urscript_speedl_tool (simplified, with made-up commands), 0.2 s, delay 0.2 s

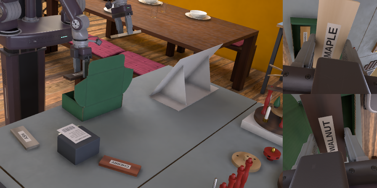R -191 657 1444, 9 99 -9, -70 13 70, 54. L -17 502 1618, 28 92 -28, 66 -40 -64, 54. Base. Camera 845, 5 45 89, 99 -12 0

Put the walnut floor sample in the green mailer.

right: speedl(in_tool([-0.082, 0.005, 0.097, -0.19, 0.01, 0.00]), a=5)
right: rq_move(135)
left: speedl(in_tool([0.002, 0.000, 0.000, 0.00, 0.00, 0.00]), a=5)
left: rq_move(135)
set_base([0.000, 0.000, 0.00])
